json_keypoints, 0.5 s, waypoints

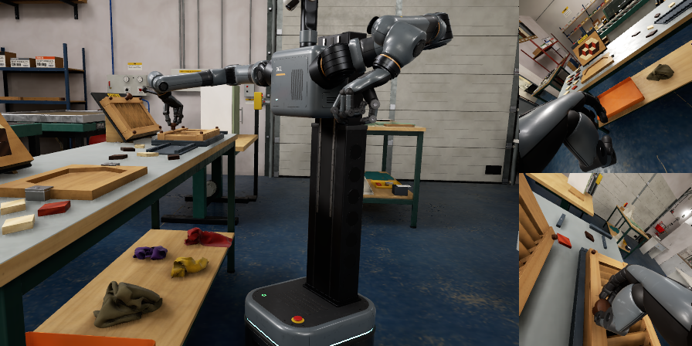R 324 -680 939, -2 0 -100, -91 -41 2, 21, tips 17 27 123, 25 64 124, 6 65 124, -14 43 56. L 322 548 995, 1 0 -100, -91 42 -1, 12, tips 18 -27 107, 26 -66 109, 6 -44 75, -13 -40 67. Base. Camera 1055 1316 1051, -51 -84 -17, -85 52 2
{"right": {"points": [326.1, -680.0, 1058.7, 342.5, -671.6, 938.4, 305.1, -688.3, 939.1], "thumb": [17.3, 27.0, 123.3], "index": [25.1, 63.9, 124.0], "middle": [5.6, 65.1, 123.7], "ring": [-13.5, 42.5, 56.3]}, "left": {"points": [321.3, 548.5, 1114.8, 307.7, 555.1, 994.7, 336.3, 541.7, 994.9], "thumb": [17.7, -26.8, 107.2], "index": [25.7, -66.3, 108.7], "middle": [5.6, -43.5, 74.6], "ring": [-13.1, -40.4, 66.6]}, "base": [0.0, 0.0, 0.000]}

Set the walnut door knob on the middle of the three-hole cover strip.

{"right": {"points": [322.2, -681.7, 1057.7, 333.5, -680.2, 937.6, 307.7, -679.6, 937.9], "thumb": [18.8, 51.5, 115.2], "index": [24.5, 53.7, 121.2], "middle": [5.6, 50.4, 117.5], "ring": [-13.3, 41.9, 57.0]}, "left": {"points": [320.7, 548.1, 1115.0, 307.2, 554.6, 994.9, 335.8, 541.2, 995.1], "thumb": [17.7, -26.7, 107.2], "index": [26.1, -66.2, 108.7], "middle": [5.6, -43.3, 74.4], "ring": [-13.2, -40.4, 66.7]}}
